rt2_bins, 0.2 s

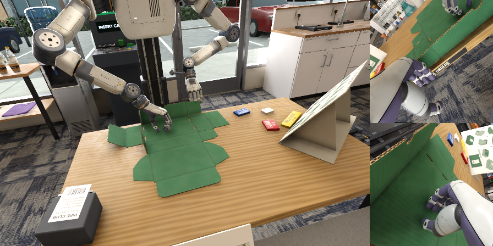R 383 -45 18, 24 0 -97, 1 100 0, 20, tips 15 28 124, 21 61 124, 4 64 125, -12 65 121, -28 67 109. L 198 168 28, 9 -1 -100, -99 10 -9, 47, tips 15 -16 124, 21 -77 125, 4 -78 125, -12 -79 122, -27 -80 109. Base. Camera 1178 -124 528, -83 20 -53, 28 96 -7

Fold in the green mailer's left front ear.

0 128 128 128 128 128 128 194 128 128 128 128 128 128 128 128 128 128 128 128 128 128 128 129 129 126 128 128 128 131 128 128 128 128 128 128 128 128 128 128 128 128 128 128 128 128 128 128
